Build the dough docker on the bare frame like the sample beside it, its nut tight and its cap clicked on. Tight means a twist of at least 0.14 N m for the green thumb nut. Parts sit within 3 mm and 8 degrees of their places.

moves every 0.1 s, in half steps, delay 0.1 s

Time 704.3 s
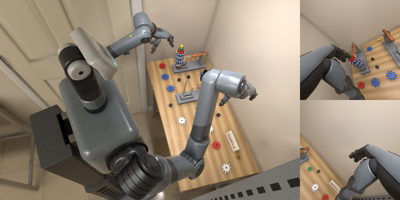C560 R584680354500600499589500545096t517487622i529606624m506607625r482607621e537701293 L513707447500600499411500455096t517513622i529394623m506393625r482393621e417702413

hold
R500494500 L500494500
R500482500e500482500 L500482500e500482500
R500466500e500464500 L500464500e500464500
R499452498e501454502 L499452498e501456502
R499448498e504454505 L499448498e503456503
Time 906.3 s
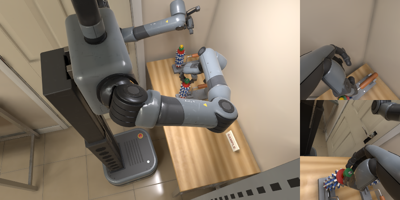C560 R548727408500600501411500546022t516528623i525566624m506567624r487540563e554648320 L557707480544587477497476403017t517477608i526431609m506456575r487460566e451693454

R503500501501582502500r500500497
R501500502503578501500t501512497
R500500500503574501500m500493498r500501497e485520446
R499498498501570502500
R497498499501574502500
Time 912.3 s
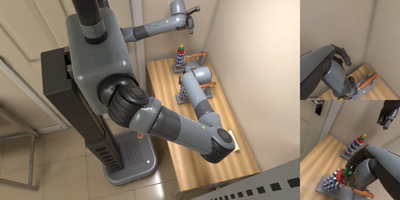C560 R548728407499600502498498600021t516528623i525566624m506565624r487542557e549653298 L557707480544587477497476403017t517477608i526431609m506456575r487460566e451693454

R496500501501600502500r500501499
R496498501501614502500
R498498501499618503500e424596551
R499498503498596501500t501507498i500496499m500496499
R499496503t500501500i500499500m500499500
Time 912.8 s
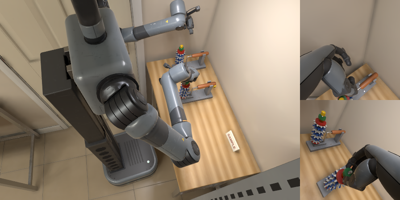C560 R547728407498600503581500559021t517528623i525566624m506565624r486543556e529681299 L557707480544587477497476403017t517477608i526431609m506456575r487460566e451693454

R500496500499488498500t500499500i500501500m500501500
R501498497501434497500t500499500i500501500m500502500e539456458
R500500494501404497500t500498500i500502500m500502500
R500502494501394497500t500497500i500502500m500503500
R499502498501396497500t500497500i500503500m500503500
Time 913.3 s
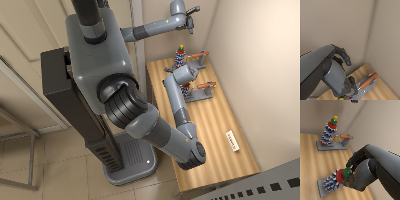C560 R547728407499600503551498586027t517526624i526570625m506568625r486543556e533676296 L557707480544587477497476403017t517477608i526431609m506456575r487460566e451693454

R501500502499406498500i500502500
R503500501499414498500i500500499m500501499
R504500501499422498500t500499500i500499500r500498504
R506500498499428498500r500499505
R504498499500428500500r500499505
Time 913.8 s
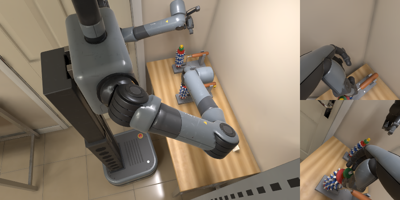C560 R548728408500600502471498596031t517523624i526571625m506571624r487541558e551649300 L557707481544587477497476403017t517477608i526431609m506456575r487460566e451693454

R502498499499418498500r500499506e504514553
R497498503499404498500m500500501
R496500501500396500500
R499498503500392500500
R497500503499390498500r500500501
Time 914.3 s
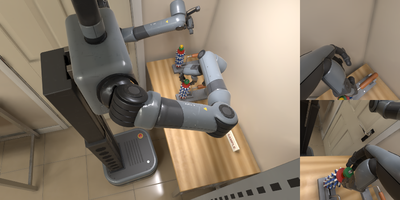C560 R548728407500600503409499542032t517523624i526571625m506571625r487540565e553649316 L557707480544587478497476403017t517477608i526431609m506456575r487460566e451693454

R497500503499390496500e484494608
R498498501499418498500r500500501
R498498501497462499500
hold
hold
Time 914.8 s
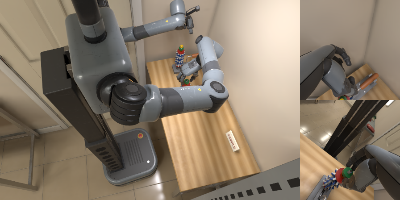C560 R548728408499600503403500475032t517523624i526571625m506571625r487540566e550649337 L557707481544587477497476403017t517477608i526431609m506456575r487460566e451693454

hold
hold
R498498501t500503500i500496500m500496500
R497496499t500505500i499494500m500494500
R499498498i499494500m500494500
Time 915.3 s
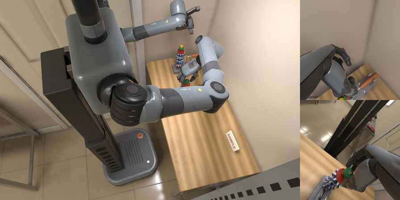C560 R548728408499600503403500476030t517523624i526570625m506570625r487540567e550649337 L557707481544587477497476403017t517477608i526431609m506456575r487460566e451693454

R501502497502502499500t499500500i500497500m500498500
R501502497503506501500t500505499i500497499m500498499r500500499
R501500497501518502500t501511497i500495498m500496498r500500497
R500500500499556503500t502515496i499493498m500494497e512502450
R500500500499596503500r500500497
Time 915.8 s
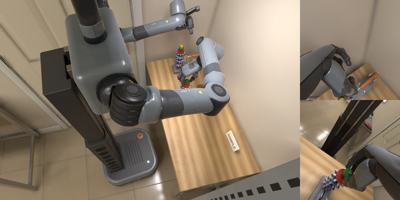C560 R548727408499600503401500487023t516526623i525566625m506566625r487540565e551649335 L557707481544587477497476403017t517477608i526431609m506456575r487460566e451693454

R501500496499614504500i499492498m500493497r500500497e512502391
R500500494501616504500r500500497
R501500496501602504500r500500497e503482409
R499500498501588504500r500500497
R500500500499580503500
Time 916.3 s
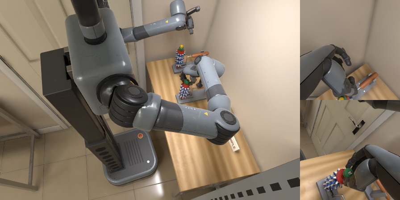C560 R548728407500600503434498576022t516527623i525566625m506566624r487540560e553648311 L557707480544587477497476403017t517477608i526431609m506456575r487460566e451693454

R499500498499576503500t503513497m500492498r500501498
R497498497501572504500e477534448
R497498497503570503500
R495500497501580502500r500501499
R496498499501594502500
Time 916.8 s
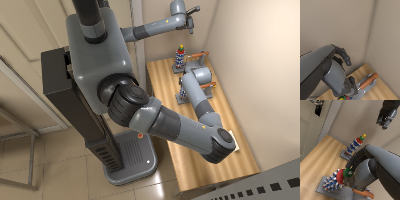C560 R548728407499600503499497600022t516527623i525566625m506566625r487541558e549653297 L557707481544587477497476403017t517477608i526431609m506456575r487460566e451693454

R496498499501604502500
R496498499499612503500e422606525
R498498501499618503500
R498498501499620503500e433580580
R497496499498596501500t502507499i500495499m500495499
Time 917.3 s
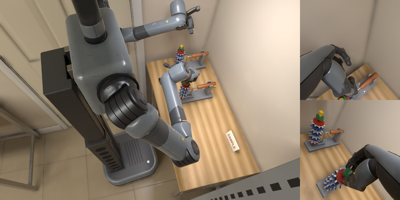C560 R548728407498600504584500554022t517527623i525566625m506566625r487542557e529681299 L557707481544587477497476403017t517477608i526431609m506456575r487460566e451693454

Rt500501500i500499500m500499500
R497496499499486498500t499500500i500501500m500501500
R499498498499430498500t500499500i500502500m500502500
R501500496501394496500t500499500i500502500m500503500e561432426
R501500496501382496500t500497500i500502500m500503500
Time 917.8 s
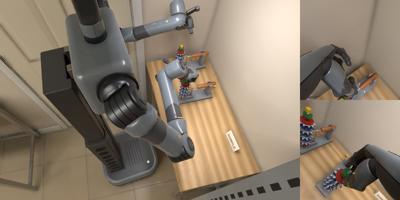C560 R547728408499600503588500548025t516526624i525569625m506567625r487542557e526685303 L557707481544587477497476403017t517477608i526431609m506456575r487460566e451693454

R499500498501384497500i500502500m500503500
R500500500501392497500i500502499
R501498502501400497500
R503498501502414499500m500501500
R506498498502426499500m500501499r500499503
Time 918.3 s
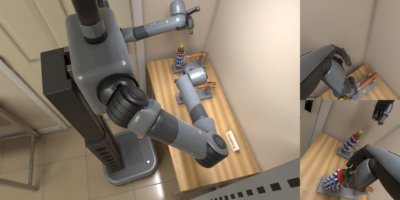C560 R547728407500600502496498600032t516523624i526571624m506571625r487542557e545659295 L557707481544587477497476403017t517477608i526431609m506456575r487460566e451693454

R506500498501430497500m500500499r500499505
R504500499499428498500r500498506
R501498502499422498500t500499500r500499506e502518547
R497496503499416498500i500499500
R496500501499406498500r500500503
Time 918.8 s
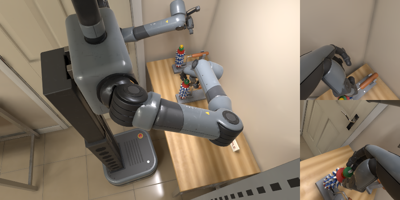C560 R548728407500600503439498579032t516523624i526572624m506572625r487540563e554645308 L557707481544587477497476403017t517477608i526431609m506456575r487460566e451693454

R499500503499392498500
R499500503499384498500
R499498504499382496500e484494614
R497498503499416496500
R498498501497462499500
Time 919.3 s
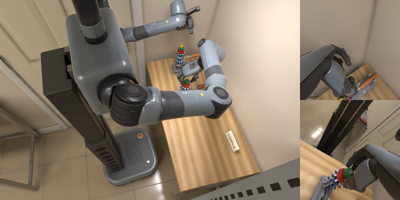C560 R548728408499600504401500484032t516522624i526571624m506572625r487540566e552649332 L557707481544587477497476403017t517477608i526431609m506456575r487460566e451693454

hold
hold
R501500497
hold
Rt500504500i500497500m500496500
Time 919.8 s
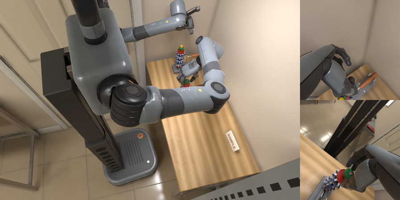C560 R548728407499600503403500476032t516522624i526571624m506572625r487540566e551649337 L557707480544587477497476403017t517477608i526431609m506456575r487460566e451693454

R499498503t500505500i500496500m500495500
Rt500505500i500496500m500495500
Rt501500500i500496500m500495500
Ri500496500m500498500
Rt501503499i500501500
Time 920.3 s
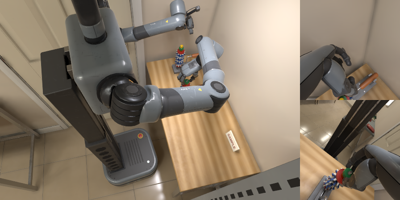C560 R548727408499600503403500476025t517525624i525567625m506566625r487540566e551648337 L557707480544587477497476403017t517477608i526431609m506456575r487460566e451693454

Rt500509498i500499499m500497498r500500499
Rt501515497i500496499m500495498r500500497
Rt501515496i500494498m500494497
R499502498i499494499m500493498r500500497
Ri499493498r500500497
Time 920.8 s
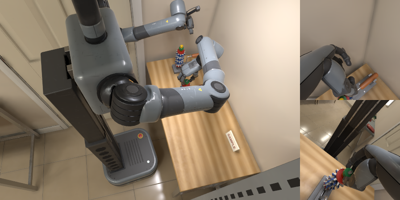C560 R548728408499600503403500476022t517528623i525566624m506566624r487540564e551648337 L557707481544587477497476403017t517477608i526431609m506456575r487460566e451693454

R498500501500506500500r500500497
R498500501500526500500r500500497
R499500498501566502500
R501502496501600504500i500495499m500493497r500501497e516502405
R501502496501616504500
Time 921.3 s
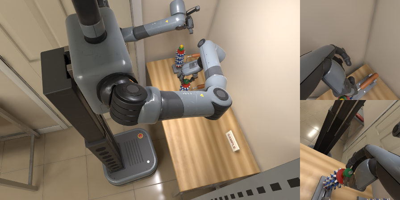C560 R548728408500600503401499510022t516528623i525565624m506566625r487540559e552649331 L557707481544587477497476403017t517477608i526431609m506456575r487460566e451693454

R501500496499612504500
R499500498499600504500t502513497r500501499e503482415
R500502500501586502500
R500500500501578502500
R499500498501574504500
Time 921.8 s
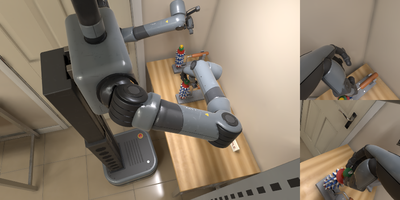C560 R548728407500600502449498586022t516528623i525566624m506566624r487542557e553646307 L557707481544587477497476403017t517477608i526431609m506456575r487460566e451693454

R497500499501570504500
R496500499501568502500
R496500499501578502500
R496500499501594502500
R496500501501606502500
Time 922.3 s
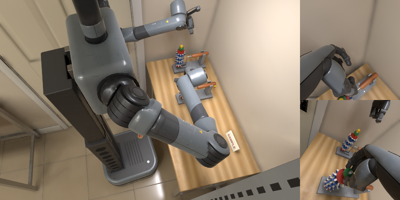C560 R548728407498600502509498600022t516528623i525566624m506566624r487542557e546658295 L557707480544587477497476403017t517477608i526431609m506456575r487460566e451693454

R498500501499612503500
R498498501499618503500e428594556
R501498502498620501500
R500498500498590501500t501506499i500496499m500496499
R498496501t499500500i500499500m500500501
